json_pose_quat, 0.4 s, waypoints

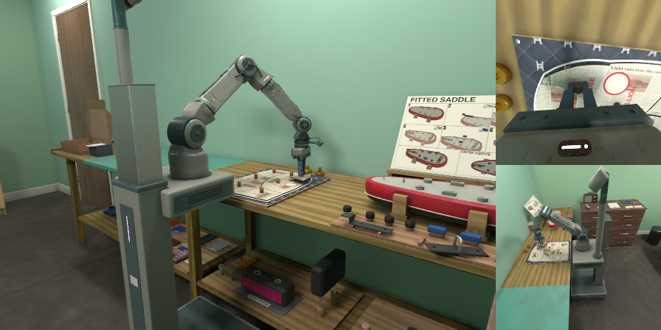R 562 -178 51, -1 0 -100, -98 -18 1, 15. Base. Camera -701 -965 421, 73 65 -22, 66 -75 -3
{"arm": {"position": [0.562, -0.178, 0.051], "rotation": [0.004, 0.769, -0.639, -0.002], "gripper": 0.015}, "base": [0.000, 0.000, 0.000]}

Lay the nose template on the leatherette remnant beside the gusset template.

{"arm": {"position": [0.561, -0.178, 0.046], "rotation": [0.003, 0.768, -0.640, 0.000], "gripper": 0.000}}
